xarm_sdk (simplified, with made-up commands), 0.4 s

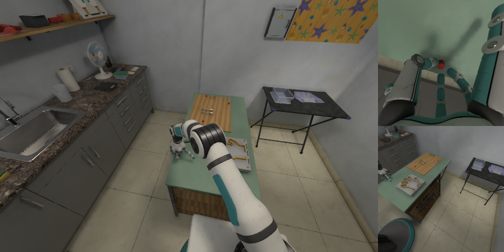R 585 394 853, 0 0 -100, -87 49 0, 28, tips 0 -22 147, 113 -36 129, 13 18 147, -13 18 147, -113 -37 129. Base. Head 11 44. Camera 23 206 1713, 70 14 -70, 20 -98 0
arm.set_servo_cartesian([585.4, 394.5, 853.2, 179.9, -0.1, -119.4])
arm.set_gripper_position(152)
arm.move_thumb(0.0, -22.0, 146.6)
arm.move_index(112.9, -36.2, 129.0)
arm.move_middle(13.1, 18.0, 146.6)
arm.move_ring(-13.2, 17.9, 146.6)
arm.move_little(-113.2, -37.1, 128.6)
base.move(0.0, 0.0, 0.0)
head.move(11.4, 44.2)

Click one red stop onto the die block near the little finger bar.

arm.set_servo_cartesian([585.3, 394.2, 840.0, 180.0, 0.0, -119.4])
arm.set_gripper_position(103)
arm.move_thumb(0.0, -17.0, 146.6)
arm.move_index(113.0, -36.2, 128.9)
arm.move_middle(10.1, 14.0, 146.6)
arm.move_ring(-10.2, 13.9, 146.6)
arm.move_little(-113.5, -37.0, 129.2)
